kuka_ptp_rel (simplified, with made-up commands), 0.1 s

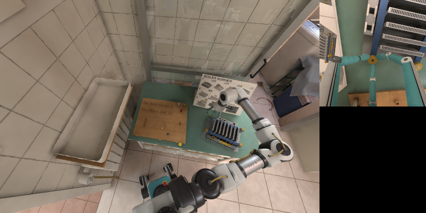R joints 92 96 -85 91 -90 89 61, 412 -594 72, 0 0 -100, -40 92 0, 19, tips 0 -16 199, 13 8 199, -14 8 199. Torso joints 242. Base. Camera 161 -36 989, 47 -18 -86, -36 -93 -1

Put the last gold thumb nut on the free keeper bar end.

PTP_REL {A1 -0.21, A2 -0.02, A3 -0.22, A4 -0.14, A5 0.02, A6 -0.43, A7 -0.12}
GRIP(4.0)
